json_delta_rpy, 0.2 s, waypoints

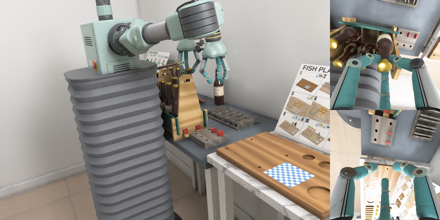R 328 -358 295, 7 3 -100, 94 -35 6, 38, tips 0 -27 147, 23 13 146, -23 14 147. L 332 -139 303, -3 -1 -100, 64 -77 -1, 21, tips 0 18 146, 16 -9 145, -17 -10 147. Base. Camera -294 -1220 538, 39 87 -31, 89 -44 -11

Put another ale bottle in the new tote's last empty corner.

{"right": {"position": {"x": -0.3, "y": -0.1, "z": 0.1}, "rotation": {"roll": -0.1, "pitch": 0.0, "yaw": 0.0}, "thumb": {"thumb_x": 0.0, "thumb_y": 0.0, "thumb_z": 0.1}, "index": {"index_x": 0.2, "index_y": 0.5, "index_z": 0.0}, "middle": {"middle_x": -0.1, "middle_y": 0.0, "middle_z": 0.0}}, "left": {"position": {"x": -0.2, "y": 0.4, "z": -39.3}, "rotation": {"roll": 0.0, "pitch": -0.1, "yaw": -0.1}, "grip": 0.13, "thumb": {"thumb_x": 0.0, "thumb_y": -28.7, "thumb_z": -17.8}, "index": {"index_x": -32.9, "index_y": 18.8, "index_z": -25.9}, "middle": {"middle_x": 35.0, "middle_y": 21.9, "middle_z": -29.8}}, "base": {"forward": 0.0, "left": -0.1, "turn_left": 0.0}}
